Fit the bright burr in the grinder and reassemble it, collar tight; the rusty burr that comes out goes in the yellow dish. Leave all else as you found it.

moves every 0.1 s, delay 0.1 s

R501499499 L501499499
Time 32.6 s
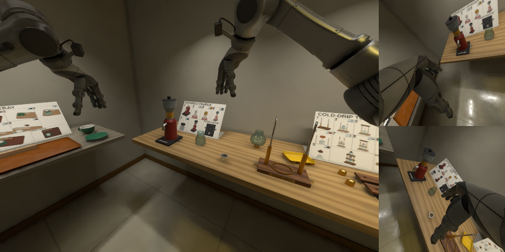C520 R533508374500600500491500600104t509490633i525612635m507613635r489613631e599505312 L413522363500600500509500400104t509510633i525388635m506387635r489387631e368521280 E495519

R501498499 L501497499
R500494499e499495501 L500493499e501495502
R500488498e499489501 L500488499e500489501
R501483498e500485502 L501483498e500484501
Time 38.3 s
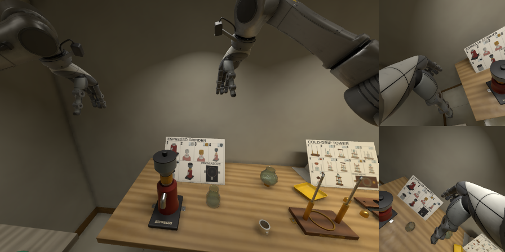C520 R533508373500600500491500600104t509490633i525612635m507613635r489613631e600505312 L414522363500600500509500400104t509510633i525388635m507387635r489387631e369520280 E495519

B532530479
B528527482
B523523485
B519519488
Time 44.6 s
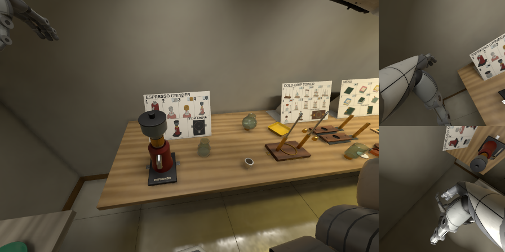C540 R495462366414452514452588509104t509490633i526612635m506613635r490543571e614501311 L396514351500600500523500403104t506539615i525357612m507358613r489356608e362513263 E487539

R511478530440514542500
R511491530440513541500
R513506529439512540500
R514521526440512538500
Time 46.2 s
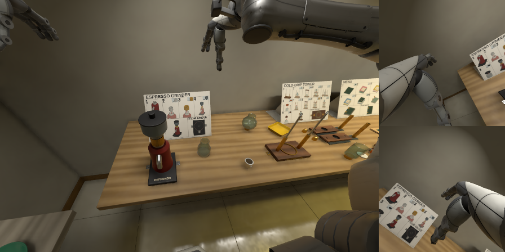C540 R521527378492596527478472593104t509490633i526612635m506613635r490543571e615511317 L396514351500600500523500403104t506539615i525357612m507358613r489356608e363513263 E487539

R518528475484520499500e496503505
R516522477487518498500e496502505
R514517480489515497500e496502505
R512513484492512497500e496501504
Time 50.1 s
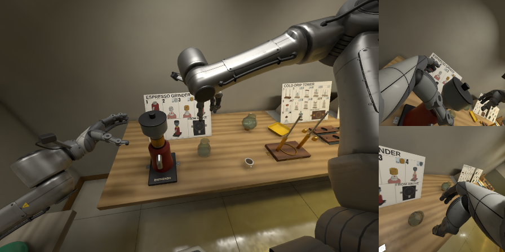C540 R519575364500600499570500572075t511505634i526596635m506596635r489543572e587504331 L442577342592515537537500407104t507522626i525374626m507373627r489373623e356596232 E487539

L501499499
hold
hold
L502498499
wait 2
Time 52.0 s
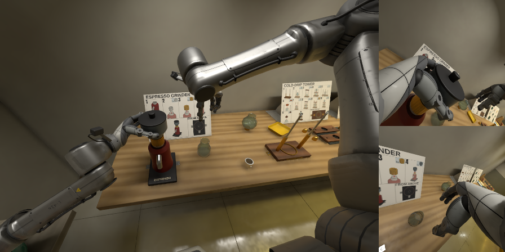C540 R519575364500600499569500572075t511505634i526596635m506596635r489543572e587504331 L465580352592515537537500407104t508516630i525382631m507380631r489380627e371611255 E487539

hold
Lt500497501i500499500m500502501r500501501
Lt501494503i500503502m500505503r500505503
Lt501491504i500507504m500508503r500508504
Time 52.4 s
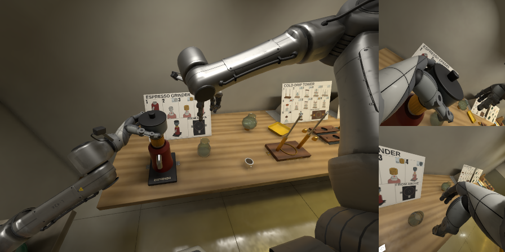C540 R519575364500600499569500572075t511505634i526596635m506596635r489543572e587504331 L466580352592515537537500407104t508516630i525380631m507382632r489380628e372612256 E487539

Lt501490503i500510504m500510502r500510503
Lt501496501i500511503m500511501r500511501
Lt500504499i500499500m500510501r500511500
Lt499499500i500499500m500502501r500502500
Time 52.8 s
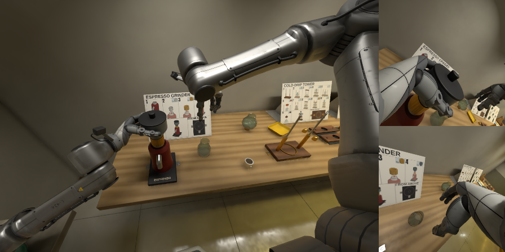C540 R519575364500600499569500572075t511505634i526596635m506596635r489543572e587504331 L466580352592515537537500407103t509510632i525390634m507393635r489393631e372612256 E487539

Lt500480503i499506502m500503501r500498500
Lt501462503i499517503m500507500
Lt501462501i499520503m500511500r500505501
L501499499t500465501i499524504m500519499r500507501
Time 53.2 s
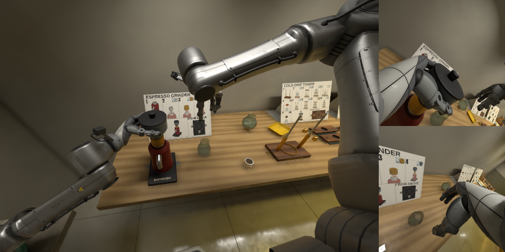C540 R519575364500600499569500572075t511505634i526596635m506596635r489543572e587504331 L466580352592515537537500407099t509505633i525389634m507392635r489392631e372612256 E487539

Lt501460502i499526504m500521499
Lt501460502i499525504
Lt501458502m499519499
Lt501457502i498522503m499518499
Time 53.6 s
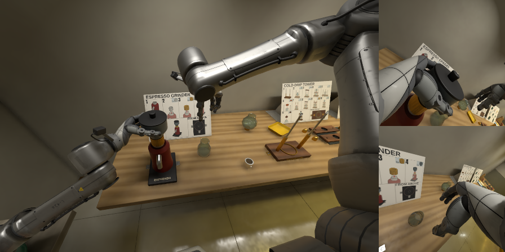C540 R519575364500600499569500572075t511505634i526596635m506596635r489543572e587504331 L466580352592515537537500407099t509507633i525391635m507394635r488394631e372612256 E487539

Lt501457501
Lt501458501
L500500499t501458501
Lt501458501r501506501
Lt501458501
Lt501458501
Lt501458501r501505500
Lt501458501
L501496499t501458501
L501489499t501458501r500506501
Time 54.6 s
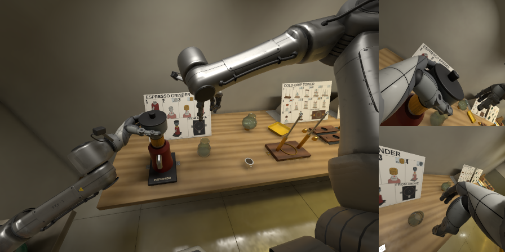C540 R519575364500600499569500572075t511505634i526596635m506596635r489543572e587504331 L466580352592515537537500407098t509507633i525391635m507393635r489394631e372612256 E487539

L500483498t501458501i499522503
L500480498t501458501
L495480497t500458501r501506501
L485481496t500458501
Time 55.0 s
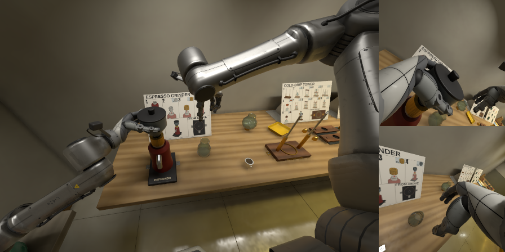C540 R519575364500600499569500572075t511505634i526596635m506596635r489543572e587504331 L465574352592515537537500407098t509507633i525391635m507393635r488394632e370608259 E487539

R495500497 L471486493t500458501
R483502495 L459492489t500458501
R471504493 L452498487t500458501e469469455
R462505491e460494508 L450499488t500458501
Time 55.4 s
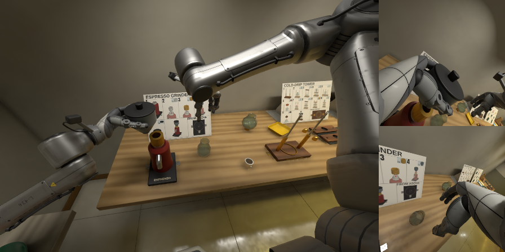C540 R516575363500600499569500572075t511505634i526596635m506596635r489543572e583504332 L454569349592515537537500407098t509507633i525391635m507393635r489394632e361599250 E487539

R458506490e453488504 L450499489t500458501
R458506490e453493505 L451499488t500458501
R458506490e455501506 L452499488t500458501
R458506490e456505505 L452499488t500458501
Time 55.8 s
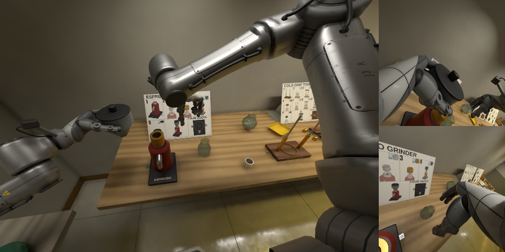C540 R496579359501600499570500572075t511505634i526596635m506596635r489543572e560501335 L429569344592515537537500407098t509507633i525392635m507394635r489394632e349579225 E487539

R458507490e456507503 L455499489t500458501
R458507490e456507501 L460499490t500458501
R460507490501500501500e458508499 L467499492t500458501
R463509490e458501493 L477499494t500458501
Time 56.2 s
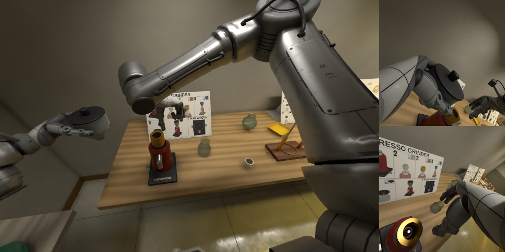C540 R480581356501600499570500572075t511505634i526596635m506596635r489543572e546503335 L412569340592515537537500407098t509507633i525392635m507394635r489394632e348566215 E487539

R471513492500500501500e463499491 L488499496t500458501
R482517495e475506497 L496498497t500458501
R492521498e485512502 Lt500458501
R498523499e491515505 Lt500458501
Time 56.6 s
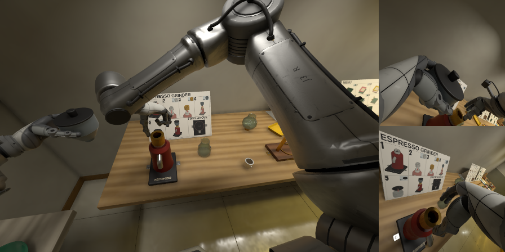C540 R467587353501600499570500572075t511505634i526596635m506596635r489543572e531504333 L405569338592515537537500407098t509507633i525392635m507394635r489394632e348561211 E487539

R501521499 Lt500458501
R501519499 Lt500458501
R501513499 Lt499458501
Lt499458501
